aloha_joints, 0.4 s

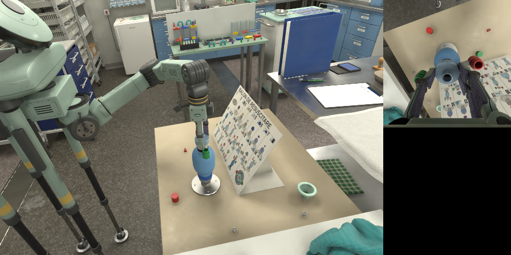R joints -29 107 73 96 71 104 125, 677 -185 250, 0 0 -100, 30 96 0, 50. Torso joints 602. Base. Camera 575 -864 767, 8 82 -57, 98 -17 -10
[-0.503, 1.869, 1.275, 1.683, 1.236, 1.818, 2.176, 0.42, 0.602, 0.000, 0.000, 0.000]

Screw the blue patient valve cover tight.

[-0.502, 1.867, 1.273, 1.683, 1.238, 1.820, 2.192, 0.52, 0.602, 0.000, 0.000, 0.000]
